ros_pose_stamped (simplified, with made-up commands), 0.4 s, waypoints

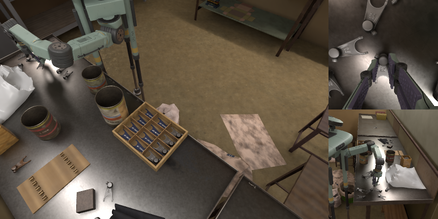R 122 -470 33, -13 6 -99, 39 92 0, 21. Base. Camera 1289 -87 840, -53 20 -82, 37 93 -1
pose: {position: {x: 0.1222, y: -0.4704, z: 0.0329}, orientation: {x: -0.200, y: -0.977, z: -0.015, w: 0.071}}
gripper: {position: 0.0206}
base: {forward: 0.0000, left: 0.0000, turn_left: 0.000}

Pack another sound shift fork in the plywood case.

pose: {position: {x: 0.1263, y: -0.4688, z: 0.0768}, orientation: {x: -0.180, y: -0.981, z: -0.015, w: 0.070}}
gripper: {position: 0.0151}
